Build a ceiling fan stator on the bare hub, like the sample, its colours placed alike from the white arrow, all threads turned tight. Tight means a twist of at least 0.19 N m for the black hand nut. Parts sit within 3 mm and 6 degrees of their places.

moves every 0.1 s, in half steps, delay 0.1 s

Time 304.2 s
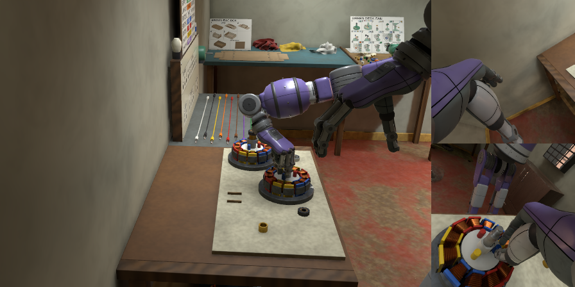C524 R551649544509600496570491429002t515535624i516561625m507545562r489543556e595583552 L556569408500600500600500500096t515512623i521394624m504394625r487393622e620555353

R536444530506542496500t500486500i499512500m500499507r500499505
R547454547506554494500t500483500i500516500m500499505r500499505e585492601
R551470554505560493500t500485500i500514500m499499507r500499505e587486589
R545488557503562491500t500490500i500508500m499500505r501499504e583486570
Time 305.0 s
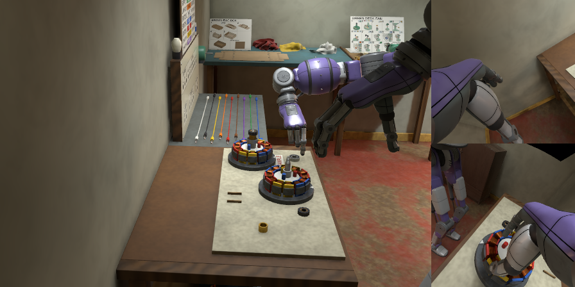C524 R567638565516599494498494400034t515513624i515581626m506544574r490540566e625579583 L556569408500600500600500500096t515512623i521394624m504394625r487393622e620555353

R521512559499558491500
R519516560500560489500
R515516559499560491500
R512518560496560492500
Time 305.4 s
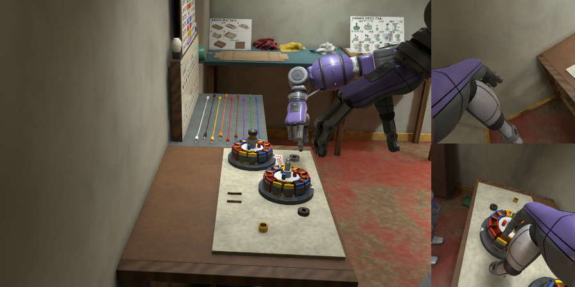C524 R572641577519597486454496411034t515513624i515581626m506544574r490540566e637574590 L556569408500600500600500500096t515512623i521394624m504394625r487393622e620555353

R511522564496560492500
R507526564496558492500
R503526563496558492500
R500532564494558494500e510498502
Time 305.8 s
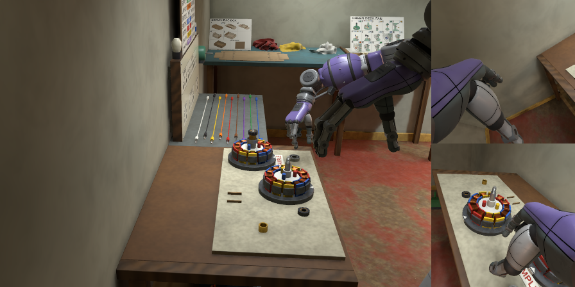C524 R574645590516596475420498440034t515513624i515581626m506544574r490540566e644571592 L556569408500600500600500500096t515512623i521394624m504394625r487393622e620555353

R499538568494560494500
R493546566493558495500
R492552559495552496500
R492552540496540499500
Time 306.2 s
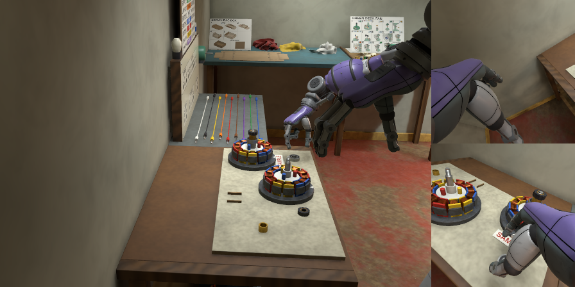C524 R573654604507593465402500480034t515513624i515581626m506544574r490540566e645574592 L556569408500600500600500500096t515512623i521394624m504394625r487393622e620555353

R493540519498524499500
R498524506
R499508502500502500500
R500502500
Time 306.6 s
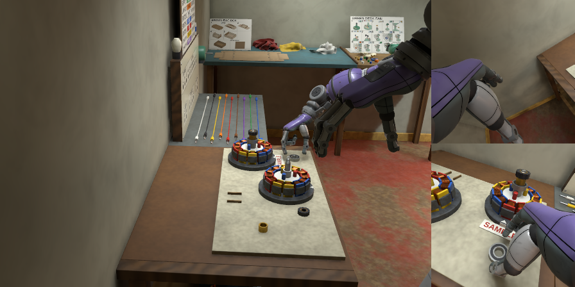C524 R572661608502593462400500496034t515513624i515581626m506544574r490540566e642581589 L556569408500600500600500500096t515512623i521394624m504394625r487393622e620555353

hold
R499502497t500503500i500497500
R499514497t500506500i500495500
R501526496i500495500
R501524498t500504500i500494500
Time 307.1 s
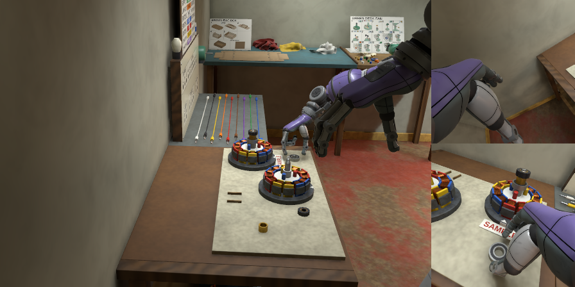C524 R571662608502593462400500496031t515515624i515578626m506544574r490540566e642582588 L556569408500600500600500500096t515512623i521394624m504394625r487393622e620555353

R500512500502500501500t500504500i500494500
Rt500504500i500494500
Rt500504500i500494500
Rt500502499i500496499
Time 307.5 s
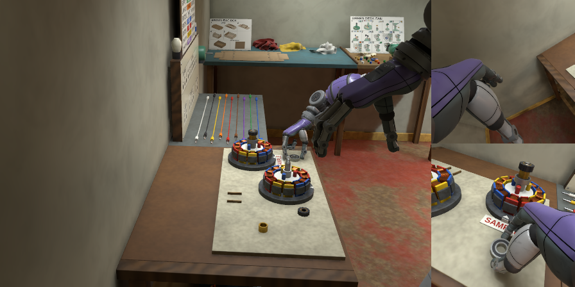C524 R572666608502593463400500496024t515519624i515573626m506544574r490540566e641585587 L556569408500600500600500500096t515512623i521394624m504394625r487393622e620555353

Rt500508499i501490498m500500498r500501499
Rt501515497i502484496m500500497r500500497
Rt501518496i502483495m500500497
Rt501519496i502482495m500500497r500500497
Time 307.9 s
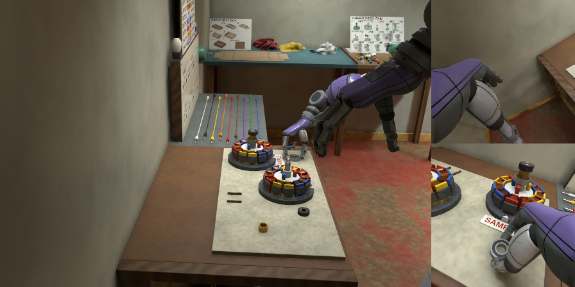C524 R572666608502593463400500496021t515520624i515570625m506544572r490540564e641585587 L556569408500600500600500500096t515512623i521394624m504394625r487393622e620555353

Rm500500497r500500497
Rt502519496m500500497r500500497
Rm500500497r500500497
R500498500
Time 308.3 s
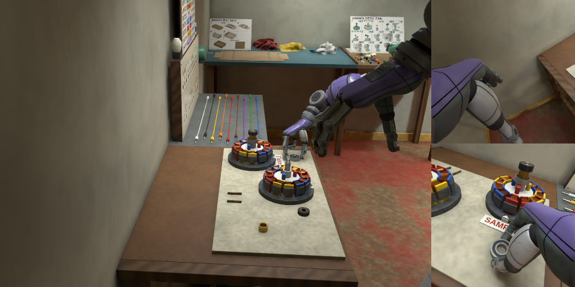C524 R572666608502593463400500496021t515521624i515570625m506544568r490540560e641585587 L556569408500600500600500500096t515512623i521394624m504394625r487393622e620555353

R500484500m500500497r500501497
R499468497
R495450483500498500500t501519496m500500497
R489438464500494500500m500501498r499501499
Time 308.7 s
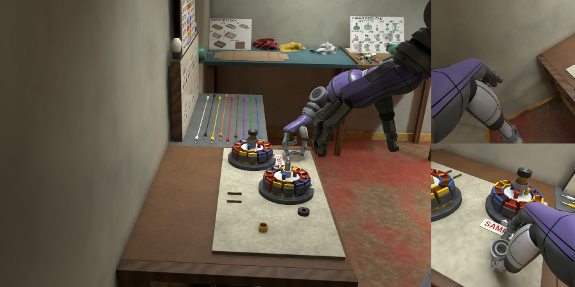C524 R571662608502593463400500496021t515521624i514570625m506544565r490541557e643582589 L556569408500600500600500500096t515512623i521394624m504394625r487393622e620555353

R482430438500492500500
R479434418498490499500
R474436406498488499500r500501499
R472442401498488499500
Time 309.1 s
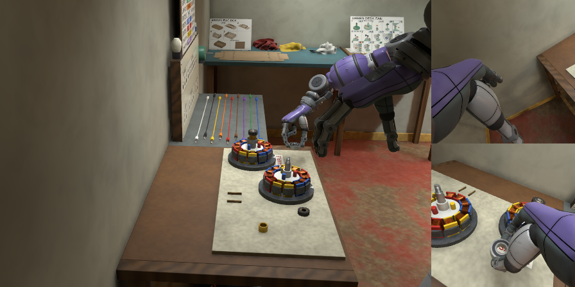C524 R568648595504593463400500490021t515521624i514570625m506545563r489542556e649567594 L556569408500600500600500500096t515512623i521394624m504394625r487393622e620555353

R471448398498488499500
R468452395498488499500
R468460395500488500500
R468468393500488500500
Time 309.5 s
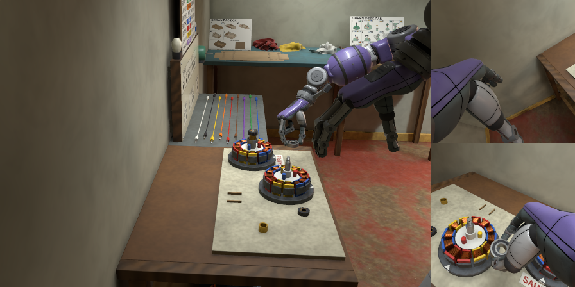C524 R561636571508593464402501480021t515521624i514570625m506545563r490543555e648562595 L556569408500600500600500500096t515512623i521394624m504394625r487393622e620555353

R473480405498492499500
R477492422497494501500
R486510450
R493520472500498500500
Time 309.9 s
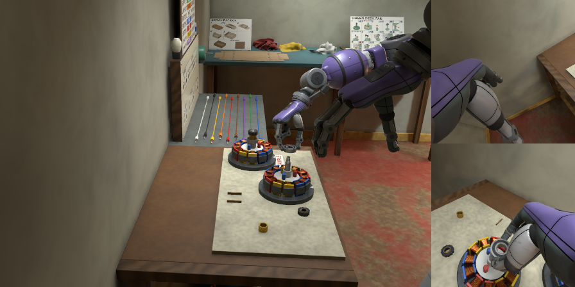C524 R556632552510593464403500474021t515521624i514570625m506545563r490543555e644567593 L556569408500600500600500500096t515512623i521394624m504394625r487393622e620555353

R497516490
hold
hold
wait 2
R499502502
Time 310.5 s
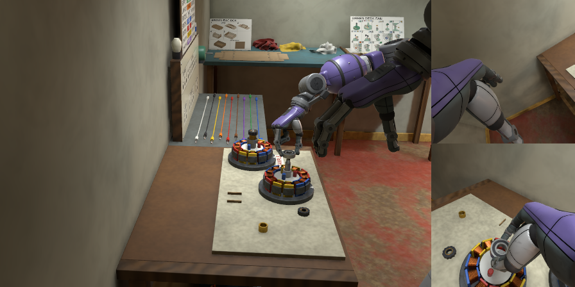C524 R555635550510593464403501474021t515521624i514570625m506545563r490543555e642571592 L556569408500600500600500500096t515512623i521394624m504394625r487393622e620555353

R499504502502500501500
R500508500t500519496i503483496
R500510500
R500512500
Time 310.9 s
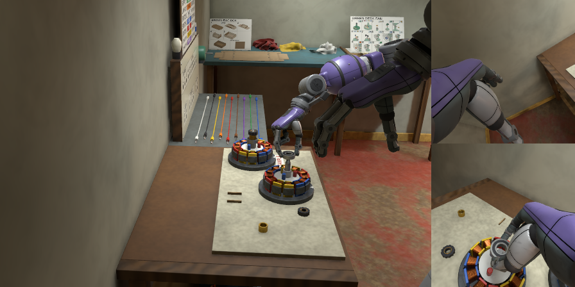C524 R555637550510593465403501474021t515521624i515570625m506545563r490543555e642571592 L556569408500600500600500500096t515512623i521394624m504394625r487393622e620555353

R500512500
R500512500
R500510500
R502510501e498498499
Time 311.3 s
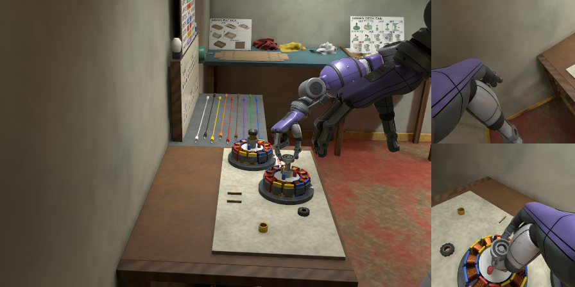C524 R555639550510593465403501474021t514521624i515570625m506545563r490543555e642573591 L556569408500600500600500500096t515512623i521394624m504394625r487393622e620555353

R502512501e498498499
R499510502
R500512500
R500510500
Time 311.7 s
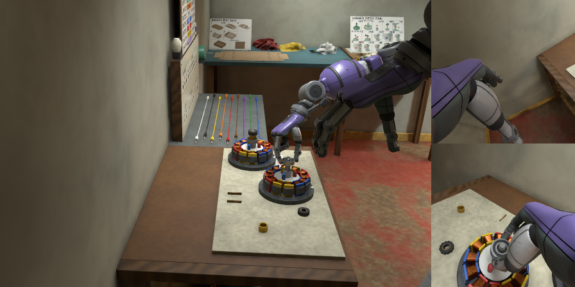C524 R555642550510593465403501474021t514521624i515570625m506545563r490543555e641573591 L556569408500600500600500500096t515512623i521394624m504394625r487393622e620555353

R500510500
R500512500
R500512500t502518496
R500512500
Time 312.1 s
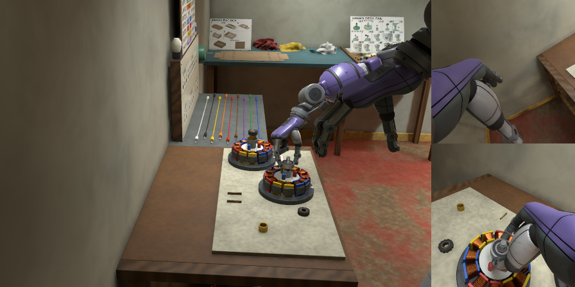C524 R555644550510593465403501474021t514521624i515570625m506545563r490543555e641574591 L556569408500600500600500500096t515512623i521394624m504394625r487393622e620555353

R500510500
R500510500
R500510500
hold
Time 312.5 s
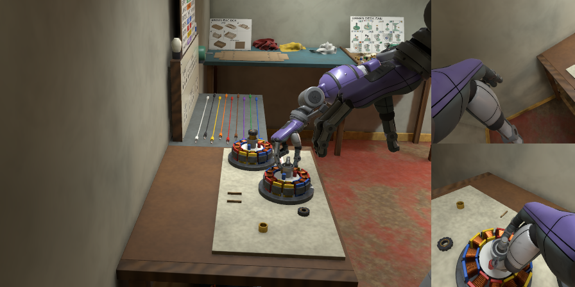C524 R555647550510593465403501474021t514521624i515570625m506545563r490543555e641576590 L556569408500600500600500500096t515512623i521394624m504394625r487393622e620555353

hold
Rt503518496
hold
Rt502511498i501489498
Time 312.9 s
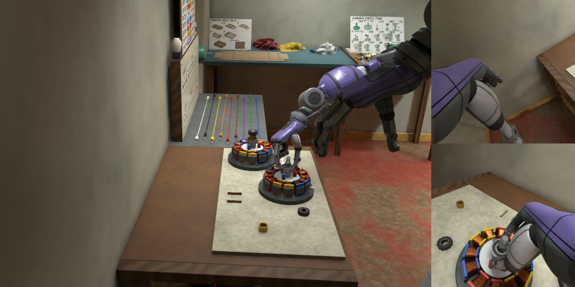C524 R555647550510593465403501474021t515521624i515570625m506545563r490543555e641576590 L556569408500600500600500500096t515512623i521394624m504394625r487393622e620555353

R500502500t499502500i500498500
Rt499499500i500501500
R500500500t499499500i500501500
R500492500t499498500i500502500
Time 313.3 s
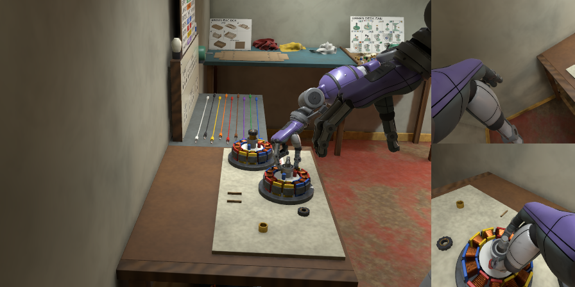C524 R555647550510593465403501474023t515520625i515572626m506545563r490543555e641576590 L556569408500600500600500500096t515512623i521394624m504394625r487393622e620555353

R498476499t499498500i500502500
R492464487499496502500t500494500i500507500m500499503r500499503
R480464455502490501500t500496500i500506500m500499507r500499505
R468476423504484501500t501497500m500498507r500499505
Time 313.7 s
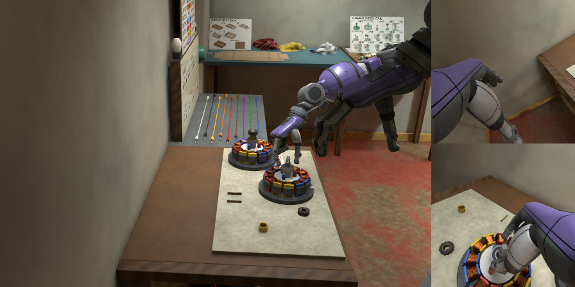C524 R555643549510593465404500473027t514517625i515575626m506544564r490543556e641575591 L556569408500600500600500500096t515512623i521394624m504394625r487393622e620555353

R456492397506480502500t501500500m500500506r500499506
R452508387506474502500m500500504r500499505
R450518384505472504500m500501503r500499504
R452528385507472505500m500500502e418544428
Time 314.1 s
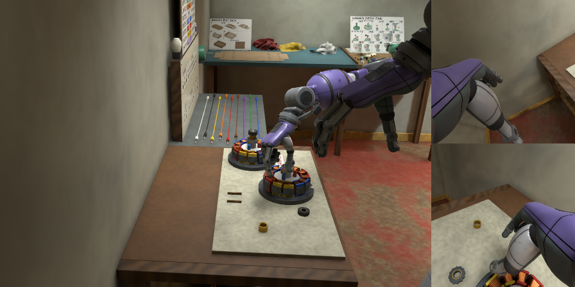C524 R545641525514595471410500456031t515515625i515579626m506543572r490541564e628584583 L556569408500600500600500500096t515512623i521394624m504394625r487393622e620555353

R452538385507470505500r500500501e417538419
R455548395507472505500
R464558417505480504500
R473556439502486505500
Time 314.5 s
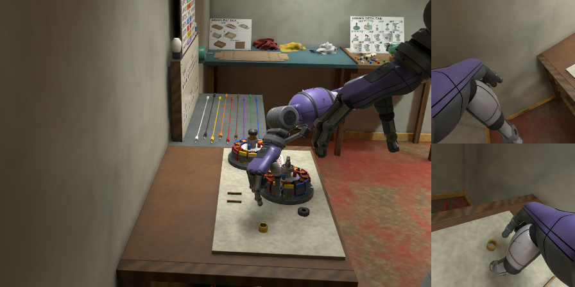C524 R535650502518596479421501438031t515515625i515579626m506543574r490541565e611593565 L556569408500600500600500500096t515512623i521394624m504394625r487393622e620555353

R486550467501490504500
R496536488
R499518497
R500506500
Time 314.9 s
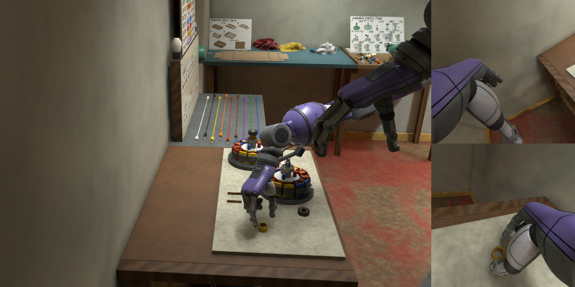C524 R533659496517597480425500434031t515515625i515579626m506543574r490541565e606598554 L556569408500600500600500500096t515512623i521394624m504394625r487393622e620555353

hold
hold
R500516500t500505500i500495500
R499532502
R500526500t500505500i500494500
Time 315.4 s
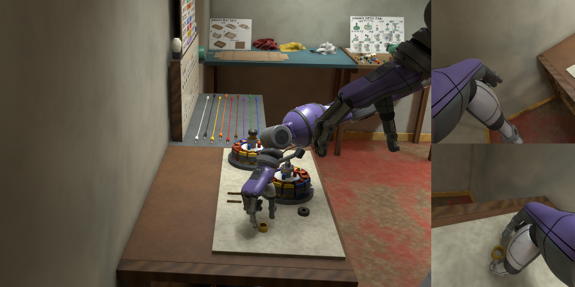C524 R532661496517597480425499434030t515516625i515578626m506543574r490541565e606598553 L556569408500600500600500500096t515512623i521394624m504394625r487393622e620555353

R497510501502500501500t500505500i500493500
R498502499t500505500i500493500
Rt500505500i500493500
Rt500505500i500493500
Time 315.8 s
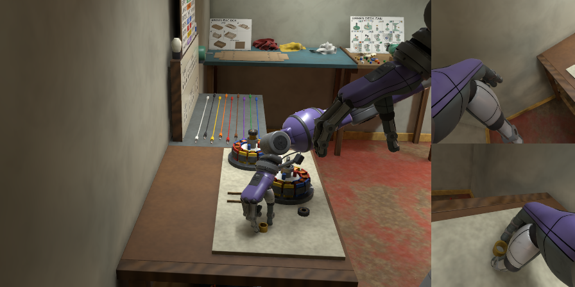C524 R532665496517597481425500434019t515522625i515570626m506543574r490541565e606600552 L556569408500600500600500500096t515512623i521394624m504394625r487393622e620555353

Rt500505500i500493500
Rt500506500i501493500
Rt500503499i500497499
Rt500505499i501493498
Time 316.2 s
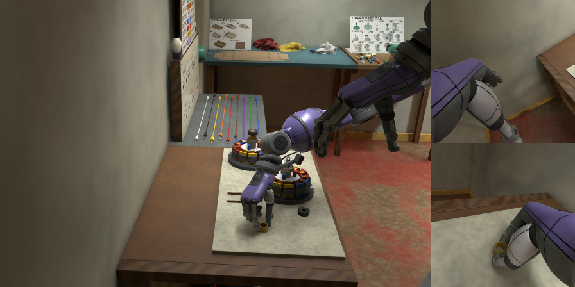C524 R532665496517597481425500434011t515527625i515564626m506543574r490541565e606600552 L556569408500600500600500500096t515512623i521394624m504394625r487393622e620555353

Rt501509497i502489496m500500498r500500498
Rt501513497i502487496m500500497r500500497
Rt501513496m500500497
Rm500500497r500500497
